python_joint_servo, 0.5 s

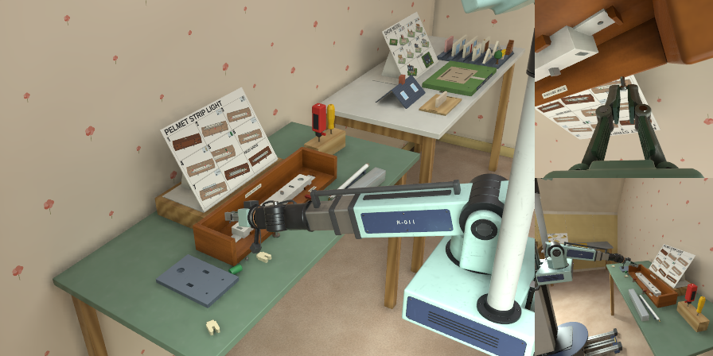R joints -13 75 36 55 -66 -24 -88, 774 77 118, 90 -18 -40, 30 91 28, 10. Torso joints 661. Base. Camera -223 1178 1107, 53 -68 -50, -81 -59 -5
arm.servo_j([-0.223, 1.308, 0.036, 0.055, -1.159, -0.420, -1.531])
arm.gripper.move(0.010)
torso.move(0.661)
base.move(0.000, 0.000, 0.000)

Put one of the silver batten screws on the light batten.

arm.servo_j([-0.231, 1.166, 0.046, 0.064, -1.719, -0.416, -1.102])
arm.gripper.move(0.008)
